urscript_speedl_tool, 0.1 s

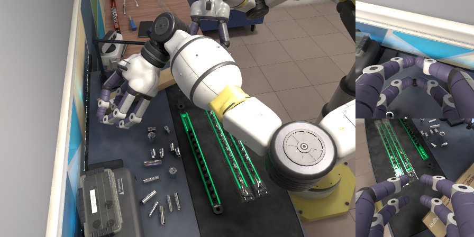R 90 660 873, -11 75 -65, -99 0 17, 26, tips 29 -26 235, 29 26 235, -29 26 235, -29 -26 234. L -235 668 595, -62 73 -31, -45 -1 89, 0, tips 29 12 233, 29 -11 233, -29 -17 235, -29 17 235. Camera 784, -2 75 66, 100 2 0

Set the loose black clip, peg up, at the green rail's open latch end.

speedl(in_tool([0.000, 0.000, 0.000, 0.00, 0.00, 0.00]), a=5) # right
rq_move(222) # right
set_thumb([0.000, 0.000, 0.000]) # right
set_index([0.000, 0.000, 0.000]) # right
set_middle([0.000, 0.000, 0.000]) # right
set_ring([0.000, 0.000, 0.000]) # right
speedl(in_tool([-0.161, 0.016, -0.149, -0.23, 0.03, 0.28]), a=5) # left
rq_move(255) # left
set_thumb([0.000, 0.000, 0.000]) # left
set_index([0.000, 0.000, 0.000]) # left
set_middle([0.000, 0.000, 0.000]) # left
set_ring([0.000, 0.000, 0.000]) # left
